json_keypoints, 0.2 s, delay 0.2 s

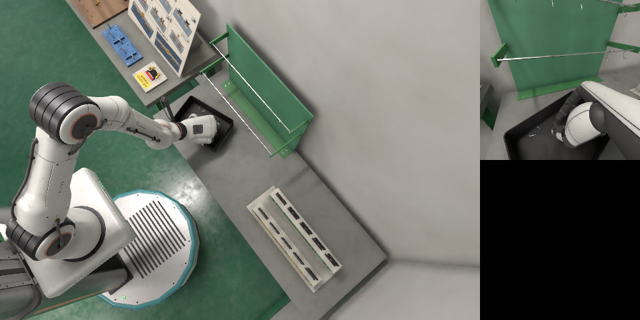R 643 150 39, 32 41 -85, 79 -62 0, 1, tips 21 50 177, 22 83 179, 9 62 105, -14 57 94, -31 55 85. Base. Camera 434 -340 1186, 18 22 -96, 79 -61 0
{"arm": {"points": [604.3, 100.4, 141.7, 634.5, 156.2, 39.3, 651.1, 143.2, 39.3], "thumb": [20.9, 50.1, 176.7], "index": [22.4, 82.7, 178.6], "middle": [9.2, 62.2, 105.1], "ring": [-13.7, 56.9, 93.8], "little": [-30.6, 55.1, 84.8]}, "base": [0.0, 0.0, 0.000]}

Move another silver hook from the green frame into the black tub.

{"arm": {"points": [591.2, 91.9, 177.9, 623.4, 148.5, 76.4, 641.9, 133.2, 76.6], "thumb": [21.9, 48.1, 176.7], "index": [22.4, 84.7, 178.6], "middle": [9.1, 62.3, 104.4], "ring": [-13.7, 57.0, 94.0], "little": [-30.2, 55.6, 84.5]}}
